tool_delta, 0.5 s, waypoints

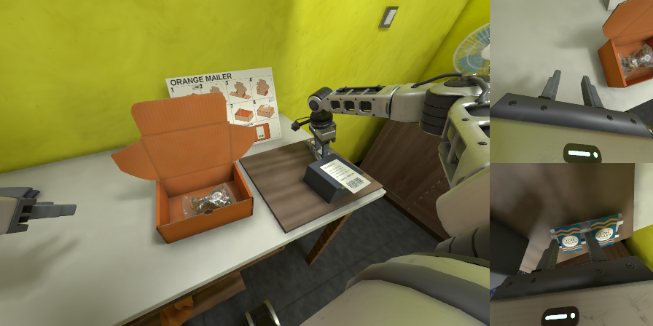R 297 407 527, 30 95 3, -11 0 99, 50. L -364 285 185, 6 81 58, 99 0 -11, 40. Base. Head -26 42. Camera 445, 0 67 74, 100 0 0

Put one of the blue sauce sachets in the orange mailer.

R500500500500500500461 L500500500 B500500500
